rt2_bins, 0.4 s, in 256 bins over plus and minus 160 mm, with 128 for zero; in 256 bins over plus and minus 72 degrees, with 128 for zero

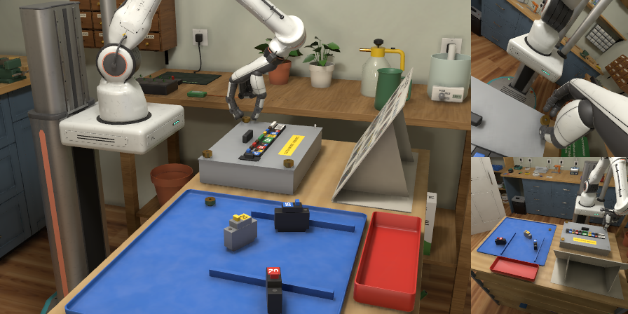R 415 158 103, -1 0 -100, -99 11 0, 33, tips 21 40 176, 34 96 178, 9 94 178, -14 57 93, -30 55 84. Base. Camera 953 -1416 599, -32 88 -36, 94 34 -2

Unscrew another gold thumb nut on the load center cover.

0 128 128 119 128 128 128 188 128 125 128 128 127 128 128 129 128 128 128 129 128 128 129 128 128 128
